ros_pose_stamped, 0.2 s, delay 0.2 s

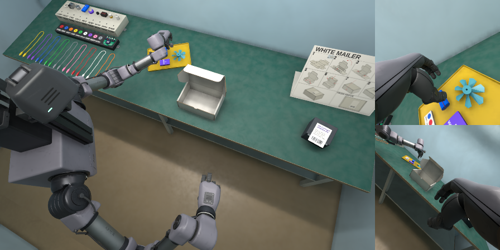R 491 -282 251, 13 28 -95, 39 87 31, 51, tips 16 14 124, 23 79 125, 5 80 125, -11 40 66, -27 38 59. L 521 641 126, 10 22 -97, -40 -88 -24, 45, tips 15 -17 124, 23 -77 125, 5 -77 126, -11 -41 66, -27 -38 60. Base. Camera 482 -362 1109, 1 39 -92, 96 -25 -10
right_pose: {position: {x: 0.4914, y: -0.2819, z: 0.2515}, orientation: {x: 0.206, y: 0.966, z: 0.152, w: 0.033}}
right_gripper: {position: 0.0508}
right_thumb: {thumb_x: 0.0156, thumb_y: 0.0138, thumb_z: 0.1242}
right_index: {index_x: 0.0234, index_y: 0.0792, index_z: 0.1250}
right_middle: {middle_x: 0.0050, middle_y: 0.0799, middle_z: 0.1254}
right_ring: {ring_x: -0.0113, ring_y: 0.0402, ring_z: 0.0657}
right_little: {little_x: -0.0271, little_y: 0.0378, little_z: 0.0592}
left_pose: {position: {x: 0.5206, y: 0.6408, z: 0.1262}, orientation: {x: -0.970, y: 0.210, z: -0.027, w: 0.117}}
left_gripper: {position: 0.0449}
left_thumb: {thumb_x: 0.0152, thumb_y: -0.0171, thumb_z: 0.1244}
left_index: {index_x: 0.0232, index_y: -0.0770, index_z: 0.1249}
left_middle: {middle_x: 0.0050, middle_y: -0.0769, middle_z: 0.1258}
left_ring: {ring_x: -0.0113, ring_y: -0.0405, ring_z: 0.0665}
left_little: {little_x: -0.0271, little_y: -0.0377, little_z: 0.0600}
base: {forward: 0.0000, left: 0.0000, turn_left: 0.000}

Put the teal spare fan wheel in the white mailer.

right_pose: {position: {x: 0.4920, y: -0.2820, z: 0.2515}, orientation: {x: 0.206, y: 0.966, z: 0.152, w: 0.033}}
right_gripper: {position: 0.0510}
right_thumb: {thumb_x: 0.0161, thumb_y: 0.0141, thumb_z: 0.1249}
right_index: {index_x: 0.0236, index_y: 0.0795, index_z: 0.1251}
right_ring: {ring_x: -0.0113, ring_y: 0.0403, ring_z: 0.0656}
right_little: {little_x: -0.0274, little_y: 0.0377, little_z: 0.0592}
left_pose: {position: {x: 0.5623, y: 0.6315, z: 0.0579}, orientation: {x: -0.978, y: 0.211, z: -0.002, w: 0.008}}
left_gripper: {position: 0.0450}
left_thumb: {thumb_x: 0.0153, thumb_y: -0.0167, thumb_z: 0.1243}
left_index: {index_x: 0.0234, index_y: -0.0768, index_z: 0.1254}
left_middle: {middle_x: 0.0050, middle_y: -0.0760, middle_z: 0.1250}
left_ring: {ring_x: -0.0114, ring_y: -0.0405, ring_z: 0.0666}
